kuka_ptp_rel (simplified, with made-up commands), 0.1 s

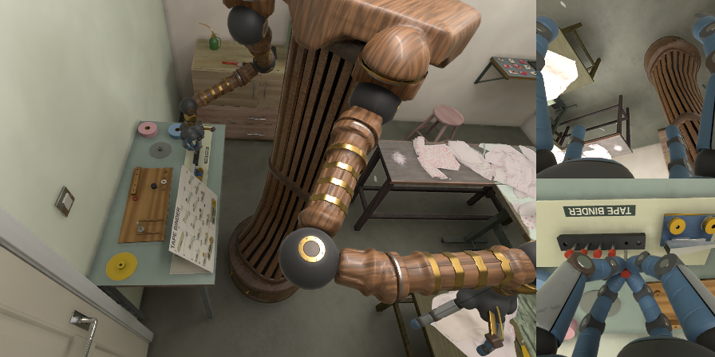R joints -27 -50 43 108 33 -69 -18, 164 -544 130, 1 -2 -100, 100 3 1, 7, tips 0 -14 178, 14 0 178, 0 13 178, -13 0 178. L joints 14 82 87 125 -86 -97 21, 218 690 601, 0 0 -100, 94 -34 0, 195, tips 0 110 179, 110 0 179, 0 -110 179, -110 0 179. Torso joints 757. Base. Camera 734 451 1339, -48 -38 -79, -71 70 10

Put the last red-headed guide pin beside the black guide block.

R: PTP_REL {A1 0.00, A2 0.13, A3 -0.09, A4 -0.33, A5 -0.08, A6 0.23, A7 -0.07}
R: GRIP(0.0)
